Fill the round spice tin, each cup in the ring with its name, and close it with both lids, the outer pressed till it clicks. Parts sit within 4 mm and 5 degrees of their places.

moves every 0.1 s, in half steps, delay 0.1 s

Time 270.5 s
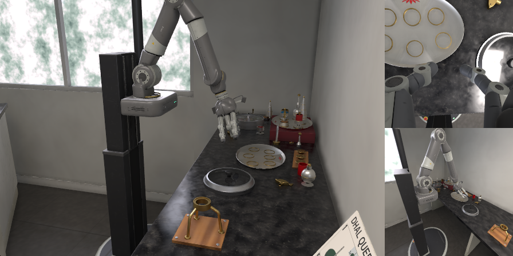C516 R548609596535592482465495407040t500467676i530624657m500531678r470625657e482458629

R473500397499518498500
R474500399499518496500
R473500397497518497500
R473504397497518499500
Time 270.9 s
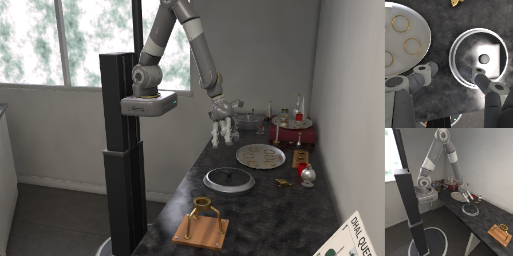C516 R542609573534591476452495412040t500467676i530624657m500531678r470625657e479459616

R474506401497518499500
R476516413497516499500
R482524428499514498500
R488528453499510498500
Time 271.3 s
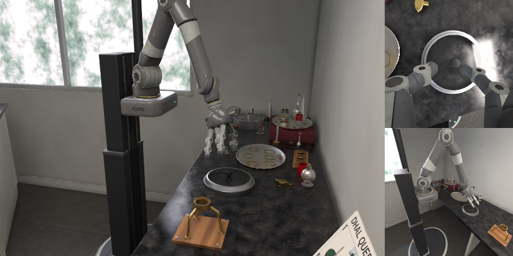C516 R536613554532590472442495419040t500467676i530624657m500531678r470625657e478463605

R494528477497508499500
R497518492
hold
hold
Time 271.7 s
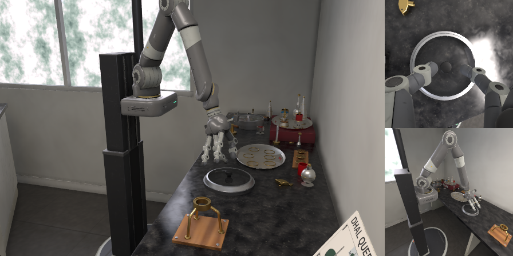C516 R536617551531590470439495421040t500467676i530624657m500531678r470625657e480466601

hold
hold
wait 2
R501498502
hold
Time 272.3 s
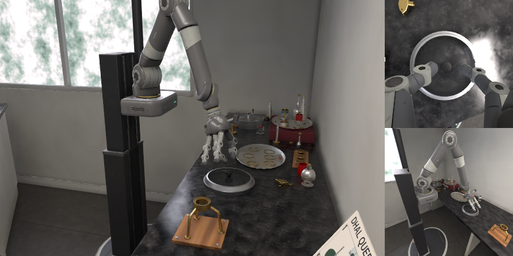C516 R536616551531590470439495421040t500467676i530624657m500531678r470625657e480466601

hold
hold
R500528500499500498500e514516480
R498556501e524534460
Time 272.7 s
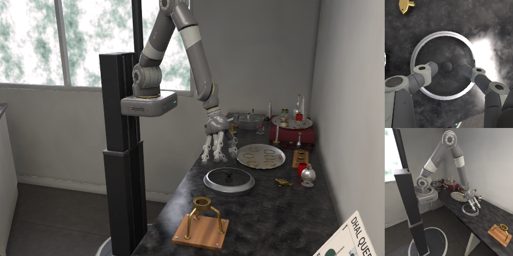C516 R536618551532590469439495421040t500467676i530625657m500531678r470625657e482467600

R500562500e525540455
R500552500e521536463
R498538501e517528475
R498524501e511518483
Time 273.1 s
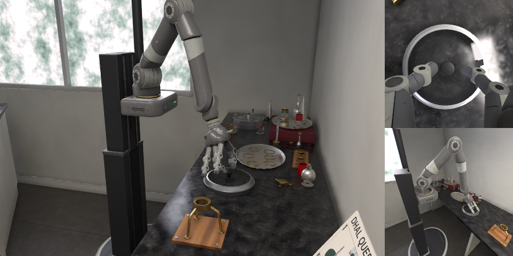C516 R535630551532590470439495421040t500467676i530624657m500531678r470625657e486474593

R500514500e506510492
R500506500e502506495
R501502502e501502497
Re502500499
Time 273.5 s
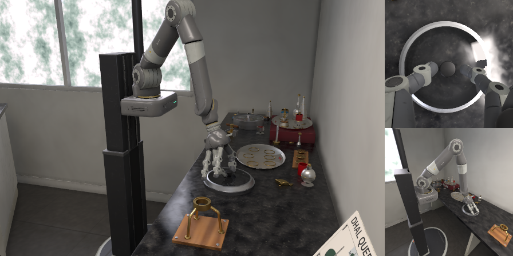C516 R535632551532590469439495421040t500467676i530625657m500531678r470625657e487477590

hold
hold
Rt500505500m500496500
hold
Rt500505500m500496500
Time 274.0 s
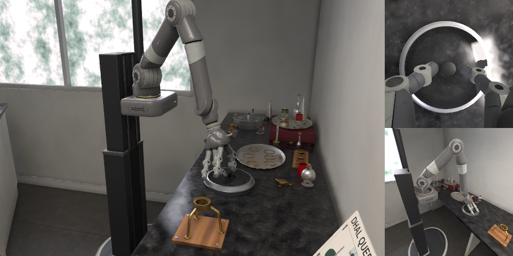C516 R536632551532590469439495421035t500470676i530625657m500528678r470625657e487477590

Rt500505500m500496500
Rt500500501m500496500
Rt500499500m500496500
Rm500496500
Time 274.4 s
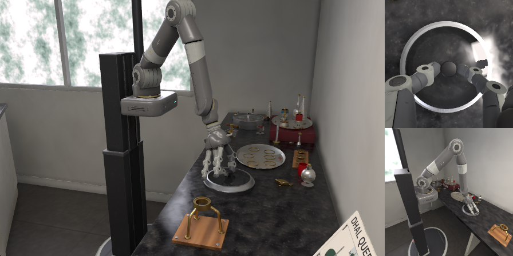C516 R536632551532590469439495421029t500471676i530625657m500523678r470625657e487477590

Rt500502499m500499500
Rt500507498i500498502m500493498r500497503
Rt500512497i500493506m500486495r500493506
Rt500515495m500480492r500493506
Ri500492506r500492506
Ri500492506r500492506
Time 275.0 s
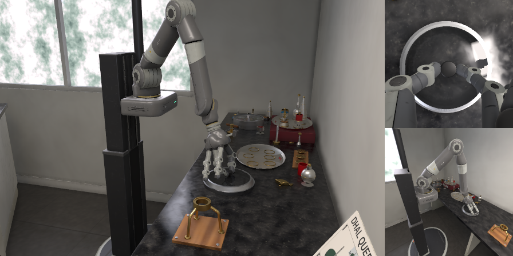C516 R536632551532590469439495421025t500474675i530619662m500522677r470619662e487477590

Rt500513496i500492506m500480493r500492506
R500498500i500492505r500492505
R500494500i500492505r500492505
R500478500i500492505r500492505
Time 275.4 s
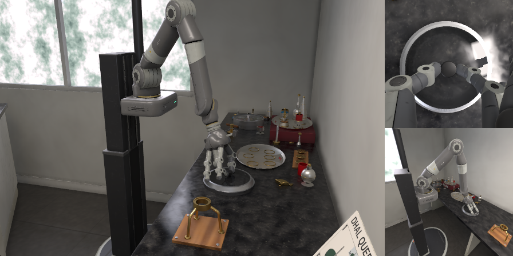C516 R536632551532590469439495421025t500474675i530609669m500522678r470609669e487477590

R500452500i500492505r500492505
R502426506500496500500i500493504r500492504
R505406520502490499500
R512408542502484499500
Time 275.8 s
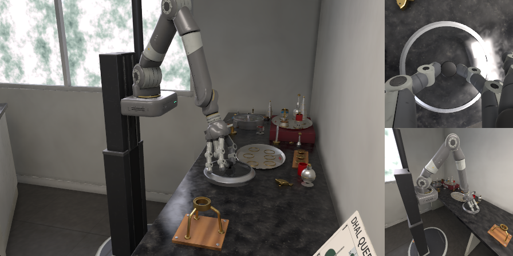C516 R536620552533590470440495420025t500474675i530600674m500522678r470599674e483470597

R523426566500482500500i500498500r500496501
R533450588500482500500
R536468598500482500500i500498501m500480492
R533480601500482500500i500497501
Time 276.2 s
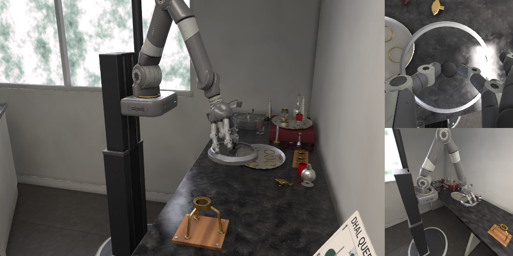C516 R543605571537590475453495412025t500474675i530597675m500522678r470594676e475458615

R531490603500482500500
R532496605500482500500
R532498605502482499500
R530498604502480499500
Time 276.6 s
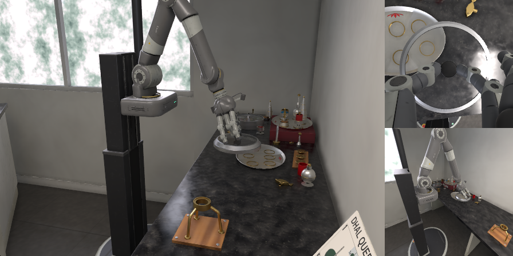C516 R550604594540590481466495406025t500474675i530594676m500522678r470594676e477456627

R530496604500480500500
R530496604500482500500
R530498610502482499500
R527498609502480499500
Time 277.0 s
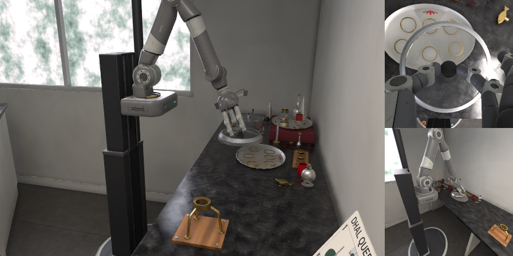C516 R556604615542590486478495403025t500474675i530594676m500522678r470594676e479456636

R526496605500480500500
R526496605500482500500
R525498610500482500500
R525500608500482500500
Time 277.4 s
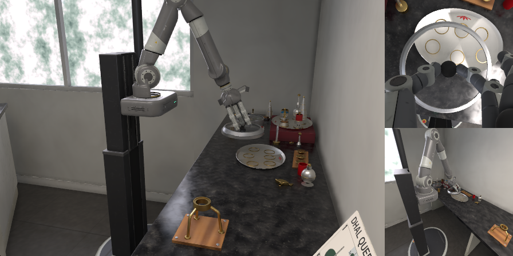C516 R563604641544590493494495400025t500474675i530594676m500522678r470594676e481457652

R526498605502480499500
R526498605502480499500
R526496605500482500500
R525496608500482500500
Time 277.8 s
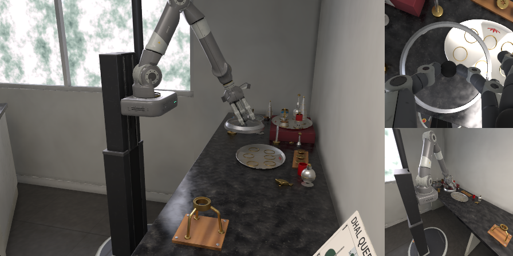C516 R568604662544590499507496400025t500474675i530594676m500522678r470594676e483459661

R525496608501482497500
R523498604501482497500e505516540
R523498604500480500500e507518540
R524496606500480500500e507520540
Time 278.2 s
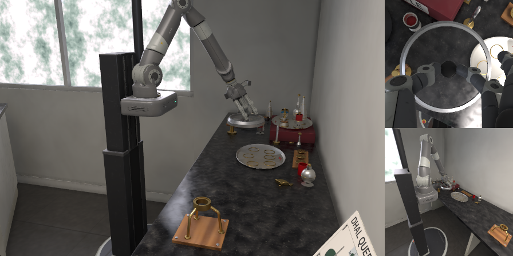C516 R575603689544590506522495403025t500474675i530594676m500522678r470594676e484464676

R524496606502482499500e507522540
R523498604502482499500e509524539
R523498604502482499500e511526537
R524496606502482499500e512528536
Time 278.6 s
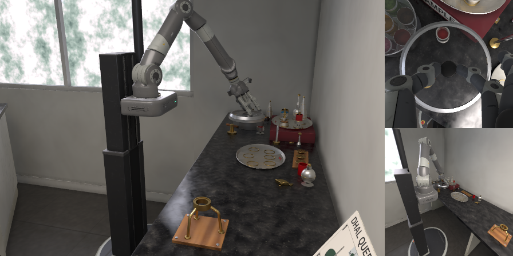C516 R580603713543590512536495407025t500474675i530594676m500522678r470594676e485469685

R524496606501480497500e514530535
R524496606499480498500e516532535
R523498604500482500500
R525498603502482499500
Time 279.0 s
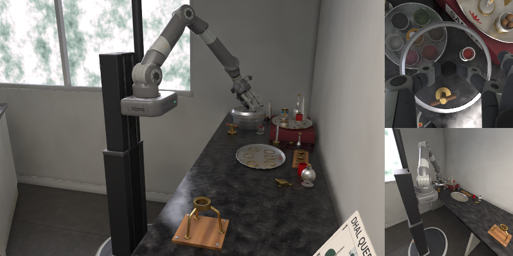C516 R586603737541590517549495413025t500474675i530594676m500522678r470594676e489477694

R526500605502482499500
R523508598502482499500
R519518585502484499500
R515524561501488497500
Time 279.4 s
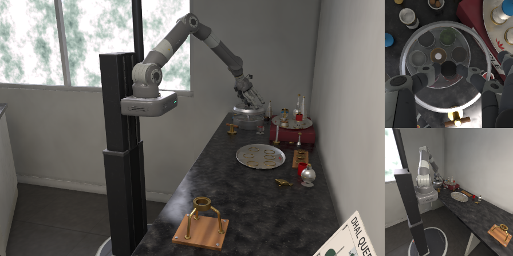C516 R591605757538590522559495419025t500474675i530594676m500522678r470594676e493485700

R509528533501490497500
R502522512
R502508499
R499500498502500499500
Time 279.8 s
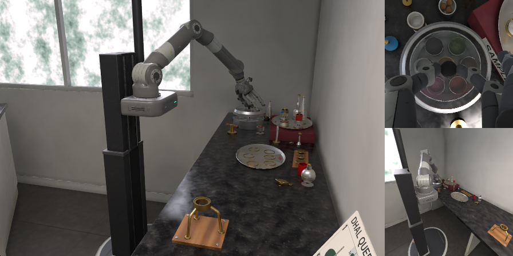C516 R593610764537589525563495423025t500474675i530594676m500522678r470594676e497493704

hold
hold
hold
hold
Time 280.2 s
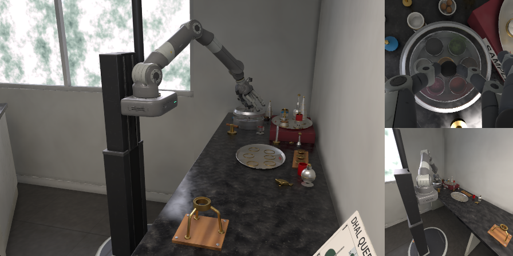C516 R592611764537589525563495423025t500474675i530594676m500522678r470594676e497493703

R497496497
hold
hold
hold
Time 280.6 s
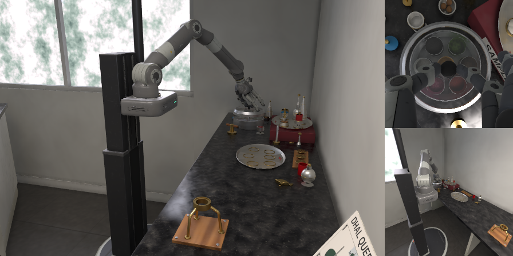C516 R592610763537589525563495423025t500474675i530594676m500522678r470594676e497492703

R500514500
R500528500
R500532500
R500528500
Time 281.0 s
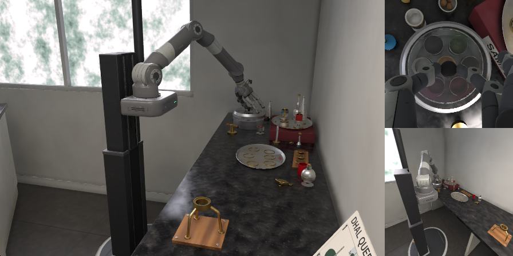C516 R592616764537589525563495423025t500474675i530594676m500522678r470594676e499495704

R499520498
R499514498
R500508500
R497506499
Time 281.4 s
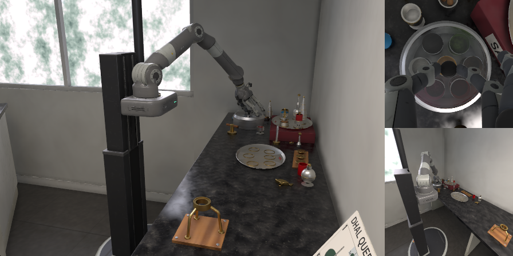C516 R592620764537589525563495423025t500474675i530594676m500522678r470594676e500497705

hold
R499500498
hold
hold
R497508499
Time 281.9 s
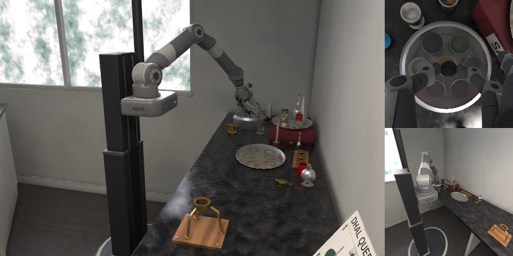C516 R592620764537589525563495423025t500474676i530594676m500522678r470594676e500498705

R497520499
R497526497
R497534497
R499534496
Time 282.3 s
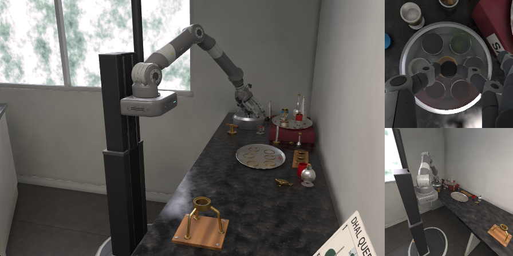C516 R592621764538589526563495423024t500475675i530594676m500523677r470594676e501498705

hold
hold
R499518496
R499506496
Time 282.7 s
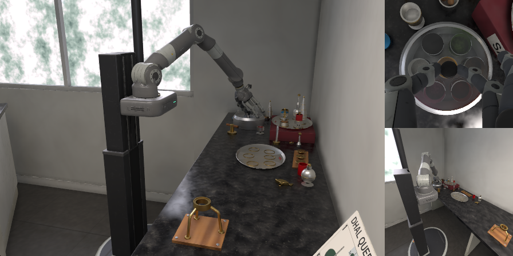C516 R592621764538589526563495423025t500475675i530594676m500523677r470595676e501499705

R499500496
R499494496
R499494496
Rt500514495m500481493
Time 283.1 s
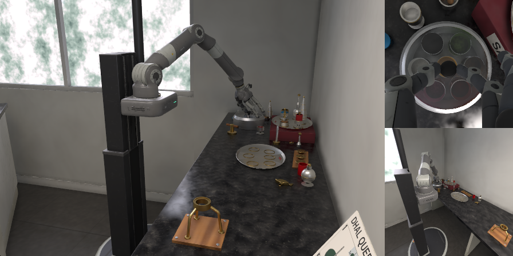C516 R592621764537589525563495423025t500474676i530594676m500522677r470595676e500498705

R497494497
hold
R499496498t500511496m500486495
R499498498t500504499m500495499
R499500496t500499500m500501500
Rt500498500m500502500
Rt500497500m500503500
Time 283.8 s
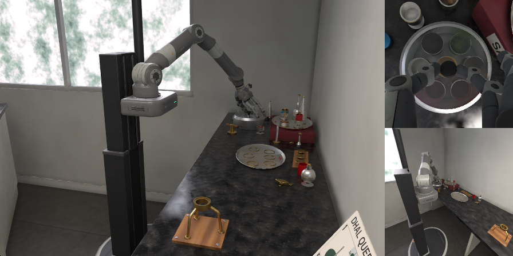C516 R592621764538589525563495423028t500472676i530594676m500523678r470595676e500498705

Rt500496500m500504500
Rt500487499i500514493m500512500r500513493
Rt500480499i500517491m500519500r500520489
R498500501t500484500i500521488m500517500
